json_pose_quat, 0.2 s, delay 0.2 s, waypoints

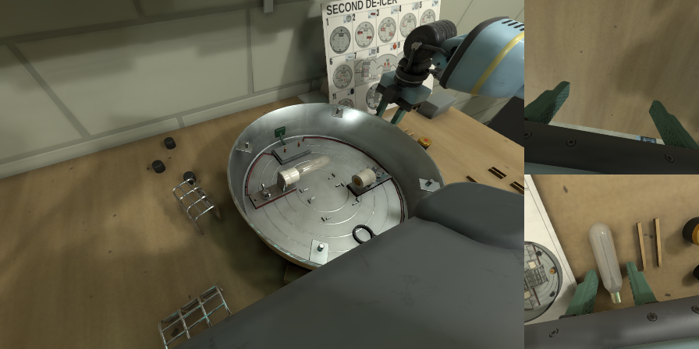R 495 -570 21, 1 0 -100, -100 0 -1, 40. L 342 412 149, 0 -1 -100, 0 -100 1, 110. Base. Head -26 52. Camera 193 -33 413, 56 -27 -78, -43 -90 0
{"right": {"position": [0.495, -0.570, 0.021], "rotation": [0.002, -0.707, 0.707, -0.004], "gripper": 0.040}, "left": {"position": [0.342, 0.412, 0.149], "rotation": [0.005, 1.000, 0.001, 0.000], "gripper": 0.110}, "base": [0.000, 0.000, 0.000], "head": [-0.449, 0.902]}

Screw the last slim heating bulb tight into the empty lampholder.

{"right": {"position": [0.494, -0.570, 0.021], "rotation": [0.002, -0.710, 0.704, -0.005], "gripper": 0.030}, "left": {"rotation": [0.000, 1.000, 0.000, 0.000]}, "head": [-0.447, 0.902]}
